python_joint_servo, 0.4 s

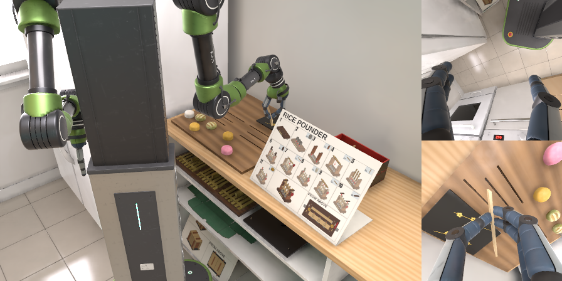R joints 44 2 98 -22 -79 -132, 362 -524 132, 1 17 -98, 4 98 17, 0, tips 0 -7 145, 12 8 146, -12 8 146. L joints 3 -49 131 0 -108 0, 145 224 123, 25 1 -97, -97 -5 -25, 126, tips 0 75 145, 12 -74 147, -12 -74 147. Torso joints 836. Base. Camera -1080 -183 987, 83 -5 -56, -7 -100 -2
right.servo_j([0.767, 0.028, 1.710, -0.389, -1.384, -2.295])
right.gripper.move(0.000)
right.move_thumb(0.000, -0.007, 0.145)
right.move_index(0.012, 0.008, 0.146)
right.move_middle(-0.012, 0.008, 0.146)
left.servo_j([0.056, -0.847, 2.280, -0.001, -1.881, -0.003])
left.gripper.move(0.126)
left.move_thumb(0.000, 0.075, 0.145)
left.move_index(0.012, -0.074, 0.147)
left.move_middle(-0.012, -0.074, 0.147)
torso.move(0.836)
base.move(0.000, 0.000, 0.000)

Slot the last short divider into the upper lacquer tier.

right.servo_j([1.089, 0.084, 1.696, -0.408, -1.431, -2.289])
right.move_thumb(0.000, 0.016, 0.132)
right.move_index(0.012, -0.010, 0.137)
right.move_middle(-0.012, -0.010, 0.137)
left.servo_j([0.054, -0.847, 2.280, -0.001, -1.881, -0.001])
